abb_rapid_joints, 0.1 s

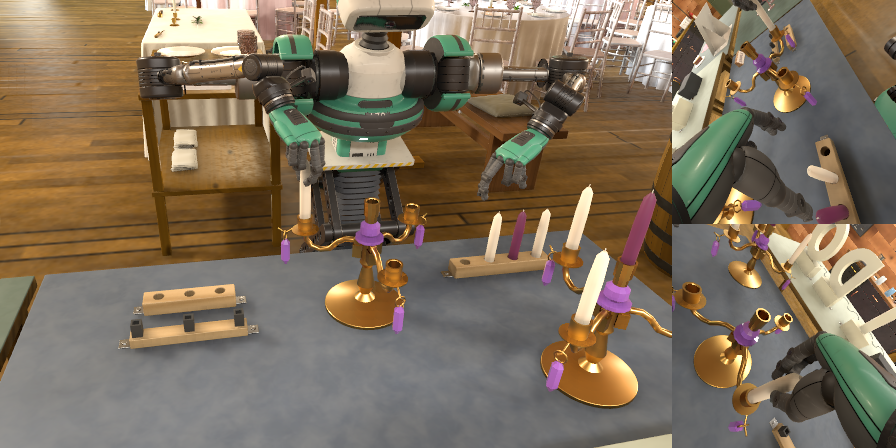R joints 108 87 -80 132 92 -65 15, 432 -233 280, 4 1 -100, 85 53 4, 12, tips 15 31 124, 24 57 126, 5 59 125, -10 43 56, -22 42 51. L joints 111 79 -96 119 117 -64 -40, 422 209 220, 0 1 -100, -24 97 1, 96, tips 15 11 123, 24 -101 125, 6 -104 125, -10 -40 68, -21 -39 61. Torso joints 207. Base. Camera 1386 -409 716, -85 21 -49, 22 97 4
T_ROB_R: MoveAbsJ [107.6,87.2,-80.3,131.5,92.1,-64.9,14.7], vmax, fine, tool0;
T_ROB_R: g_MoveTo 11.6;
T_ROB_R: Set_thumb [14.6,31.4,124.3];
T_ROB_R: Set_index [23.8,56.8,125.6];
T_ROB_R: Set_middle [5.2,59.2,125.2];
T_ROB_R: Set_ring [-9.8,42.9,56.2];
T_ROB_R: Set_little [-22.0,41.8,51.1];
T_ROB_L: MoveAbsJ [110.9,78.6,-95.9,118.9,117.1,-64.2,-40.5], vmax, fine, tool0;
T_ROB_L: g_MoveTo 96.0;
T_ROB_L: Set_thumb [15.3,10.9,123.4];
T_ROB_L: Set_index [23.7,-101.4,125.2];
T_ROB_L: Set_middle [6.1,-104.5,125.3];
T_ROB_L: Set_ring [-10.1,-40.1,67.7];
T_ROB_L: Set_little [-21.3,-38.6,61.5];
Set_torso [206.6];
Set_base [0.0,0.0,0.0];

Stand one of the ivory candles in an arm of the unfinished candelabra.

T_ROB_R: MoveAbsJ [107.5,87.2,-80.4,131.5,92.0,-64.8,14.7], vmax, fine, tool0;
T_ROB_R: g_MoveTo 11.3;
T_ROB_R: Set_thumb [15.1,30.9,124.3];
T_ROB_R: Set_index [24.8,57.4,125.7];
T_ROB_R: Set_middle [5.2,60.3,125.2];
T_ROB_R: Set_ring [-10.0,42.4,56.0];
T_ROB_R: Set_little [-21.7,41.9,51.1];
T_ROB_L: MoveAbsJ [110.6,80.4,-96.2,121.4,113.2,-61.4,-33.1], vmax, fine, tool0;
T_ROB_L: g_MoveTo 76.9;
T_ROB_L: Set_thumb [15.3,-1.0,124.5];
T_ROB_L: Set_index [23.6,-88.4,125.6];
T_ROB_L: Set_middle [6.1,-92.2,125.3];
T_ROB_L: Set_ring [-10.1,-40.1,66.4];
T_ROB_L: Set_little [-21.0,-38.8,59.7];
Set_base [0.0,-0.1,0.0];
